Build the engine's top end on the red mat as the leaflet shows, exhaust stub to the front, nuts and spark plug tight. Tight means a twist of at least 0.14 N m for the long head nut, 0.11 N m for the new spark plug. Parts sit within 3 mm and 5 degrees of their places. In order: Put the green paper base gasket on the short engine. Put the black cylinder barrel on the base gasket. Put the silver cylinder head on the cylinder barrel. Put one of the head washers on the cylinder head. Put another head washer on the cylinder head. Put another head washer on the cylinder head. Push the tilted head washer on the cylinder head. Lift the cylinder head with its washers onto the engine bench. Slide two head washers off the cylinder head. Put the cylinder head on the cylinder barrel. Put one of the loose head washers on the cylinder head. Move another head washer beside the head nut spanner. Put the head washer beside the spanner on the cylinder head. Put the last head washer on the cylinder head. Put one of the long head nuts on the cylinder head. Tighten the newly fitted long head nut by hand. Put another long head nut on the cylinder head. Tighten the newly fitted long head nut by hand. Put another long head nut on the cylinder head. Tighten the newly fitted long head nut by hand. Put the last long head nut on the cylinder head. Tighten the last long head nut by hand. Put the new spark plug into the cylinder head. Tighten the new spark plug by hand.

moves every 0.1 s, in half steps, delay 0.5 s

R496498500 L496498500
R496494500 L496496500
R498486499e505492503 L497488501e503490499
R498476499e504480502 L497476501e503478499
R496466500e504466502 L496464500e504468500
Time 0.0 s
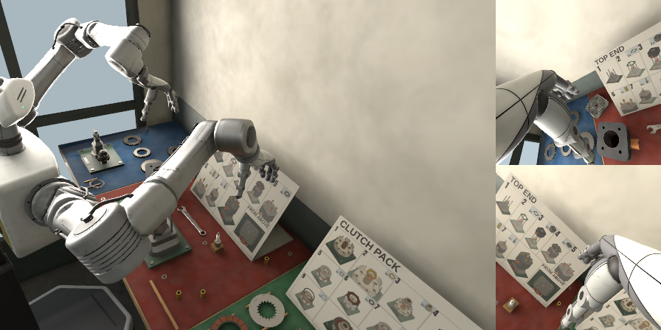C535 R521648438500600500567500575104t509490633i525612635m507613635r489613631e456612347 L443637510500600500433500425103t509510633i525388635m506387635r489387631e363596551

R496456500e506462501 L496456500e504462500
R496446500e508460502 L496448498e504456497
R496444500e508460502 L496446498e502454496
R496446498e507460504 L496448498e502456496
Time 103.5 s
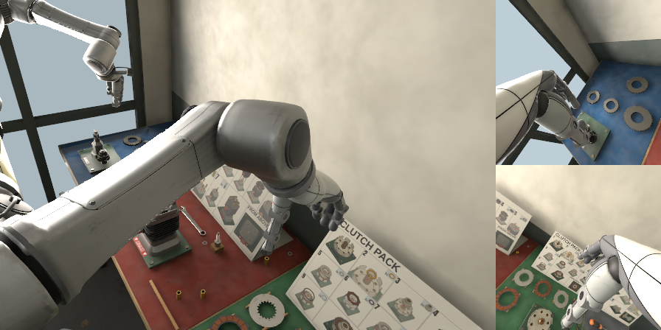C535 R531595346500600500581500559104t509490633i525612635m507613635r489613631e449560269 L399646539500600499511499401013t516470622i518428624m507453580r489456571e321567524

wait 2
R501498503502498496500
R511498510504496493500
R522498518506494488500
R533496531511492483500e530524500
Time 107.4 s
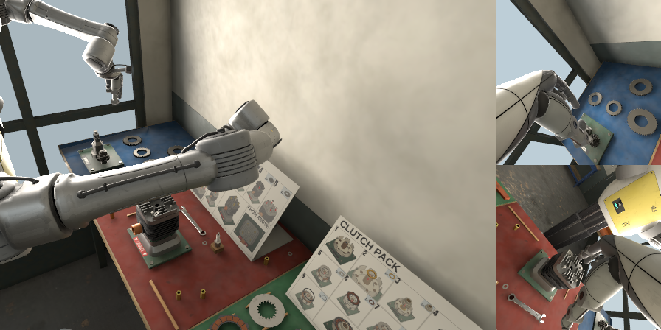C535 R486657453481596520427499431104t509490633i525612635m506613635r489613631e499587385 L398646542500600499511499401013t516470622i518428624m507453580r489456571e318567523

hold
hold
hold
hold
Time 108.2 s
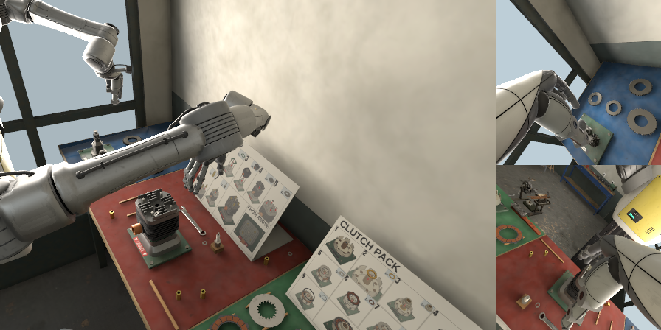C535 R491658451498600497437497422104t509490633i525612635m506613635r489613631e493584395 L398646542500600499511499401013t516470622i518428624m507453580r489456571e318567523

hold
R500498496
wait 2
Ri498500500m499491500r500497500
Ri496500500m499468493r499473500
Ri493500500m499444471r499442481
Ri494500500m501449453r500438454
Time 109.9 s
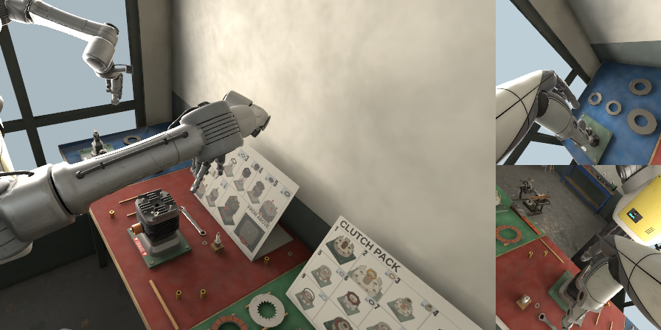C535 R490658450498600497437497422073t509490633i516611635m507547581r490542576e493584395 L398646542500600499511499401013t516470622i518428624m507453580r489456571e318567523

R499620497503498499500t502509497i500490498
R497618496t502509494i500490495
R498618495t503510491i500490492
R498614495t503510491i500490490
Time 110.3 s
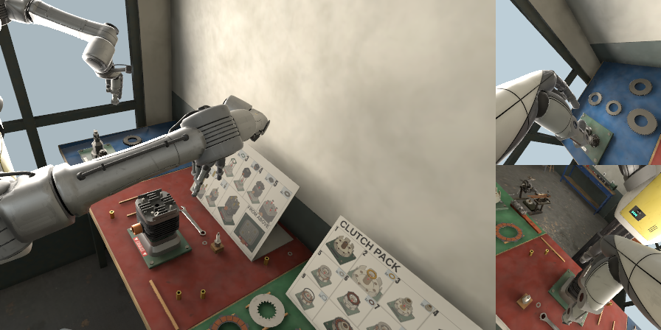C535 R490665450498600497437497422061t510499634i516605636m507547580r490543571e493590396 L397646542500600499511499401013t516470622i518428624m507453580r489456571e318567523

R499600497t502510494i500490493
R499580497t502509497i501490496
R499556497i501490499
R497536496i501495500
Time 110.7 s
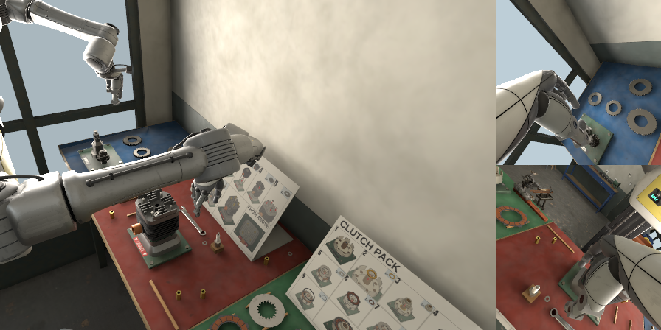C535 R491687451498600498438497422043t512510632i517592634m507547580r490543571e493602399 L398646542500600499511499401013t516470622i518428624m507453580r489456571e318567523

R500516496t500503500i500495500
R500504496t500503500
Rt500503500i500498500
Rt500501500i500499500
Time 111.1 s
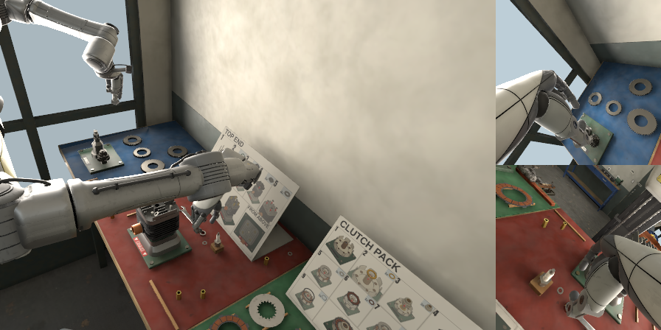C535 R490710450498600498438497422022t515524622i517577623m507547580r490543571e489621402 L398646542500600499511499401013t516470622i518428624m507453580r489456571e317567523

R499500497t500505499i501494498m500500499r500500499
R498510499t500501500i500499500m500501500r499500500
R496522498t501505499i501496499m500500499r500500499
R495536497t500500501i500503501m500500501r500500501
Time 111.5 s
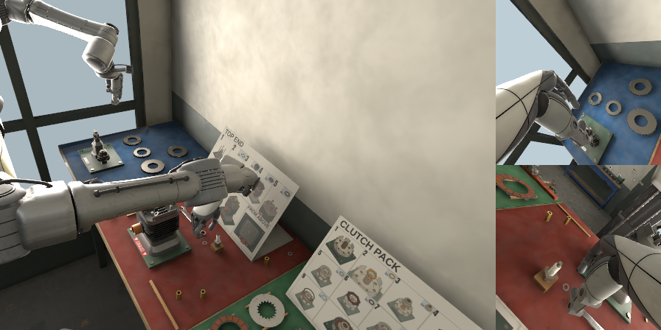C535 R491714450498600498438498422016t516527622i518572624m507547580r490543571e489622403 L398646542500600499511499401013t516470622i518428624m507453580r489456571e318567523

R496540498
R496536498t500499500
R499524497
R497516496
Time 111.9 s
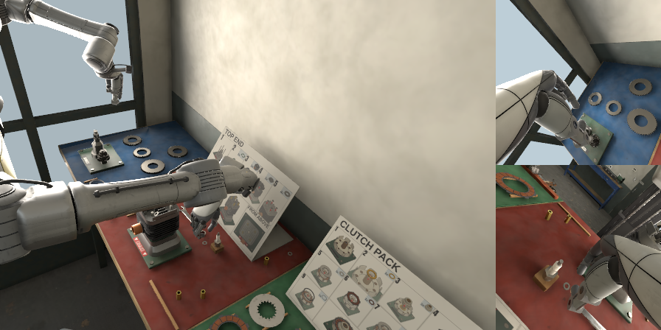C535 R490716451498600498438498422011t516530622i518569623m507547579r489543571e488625403 L398646542500600499511499401013t516470622i518428624m507453580r489456571e318567523

R500508496
R500504496
hold
Ri499500500
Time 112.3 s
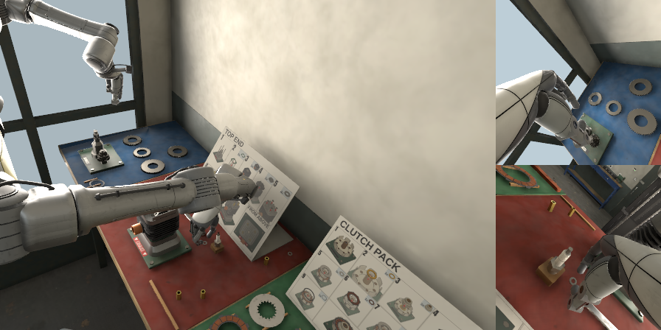C535 R490724451498600498438497422012t516531622i518571624m507547580r489543572e485631405 L398646542500600499511499401013t516470622i518428624m507453580r489456571e318567523

R499498497
hold
hold
R497500496
hold
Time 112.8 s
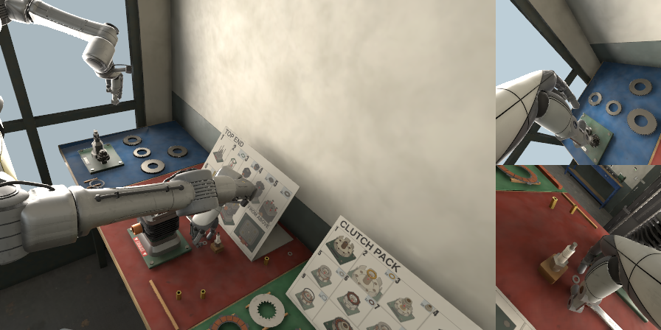C535 R490725451498600498438498422012t516531622i518571623m507547580r489543572e484632405 L398646542500600499511499401013t516470622i518428624m507453580r489456571e318567523

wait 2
Rt500503501i500497501
Rt501504501i501496501
Rt501504500i501496500
Rt501505500i501495500
Rt501505500i500495500
Rt501505500
Rt501505500i500495500
Rt501505500
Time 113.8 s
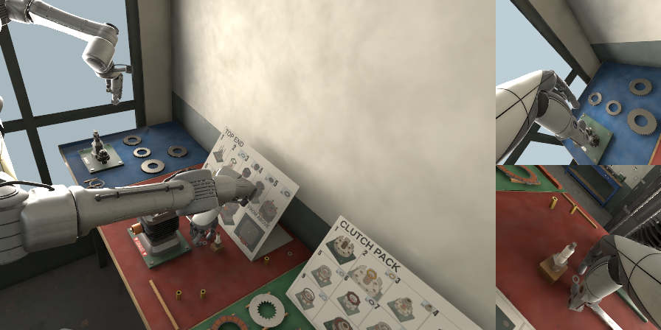C535 R490725451499600498438498422008t517534623i518569624m507547580r489543572e484632405 L397646542500600499511499401013t516470622i518428624m507453580r489456571e318567523

Rt501505500i501495500
Rt500502499i500498499r500500499
Rt501505497i501495497m500500497r500500497
hold
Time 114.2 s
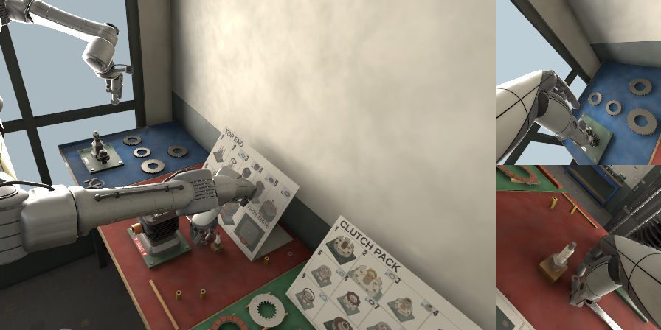C535 R490725451499600498438498422001t518539622i519564624m507547580r489543572e484632405 L398646542500600499511499401013t516470622i518428624m507453580r489456571e318567523

Rt501506498i501494498m500500496r500500497
R500496496m500500497r500500497
R500490496m500500497r500500497
R499484497m500500497r500500497
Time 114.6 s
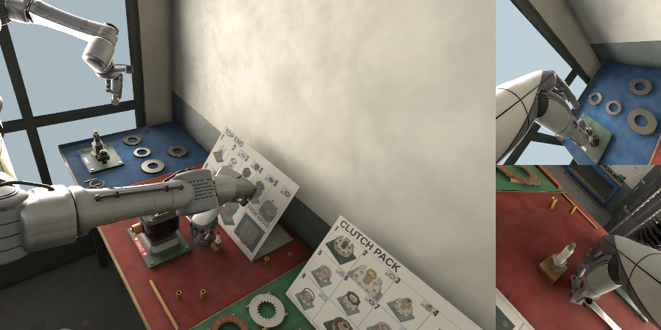C535 R490725451499600498438498422000t518541623i519563624m507547580r489543572e484632405 L397646542500600499511499401013t516470622i518428624m507453580r489456571e318567523

R499480497t501504499i501496498m500500497r500501498
R498478495m500501498
R498478495m500501500
R499480497
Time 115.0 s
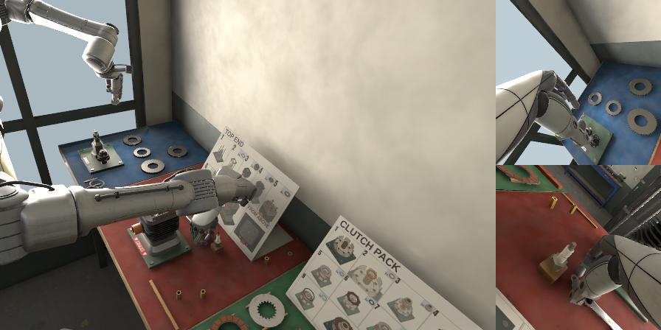C535 R490725451499600498438498422000t518541623i519563624m507547575r489544567e485632405 L398646542500600499511499401013t516470622i518428624m507453580r489456571e318567523

R499484497
hold
hold
R500496496
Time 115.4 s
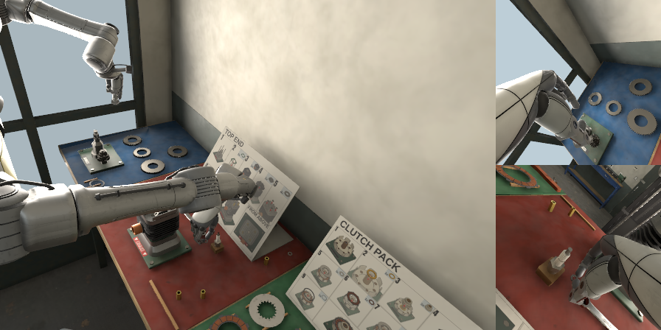C535 R490722451499600498438498422000t518541623i519563624m507547572r489544565e486629404 L398646542500600499511499401013t516470622i518428624m507453580r489456571e318567523

R496480495500498500500
R493460496500492500500
R489436494500486500500
R485418494500484500500
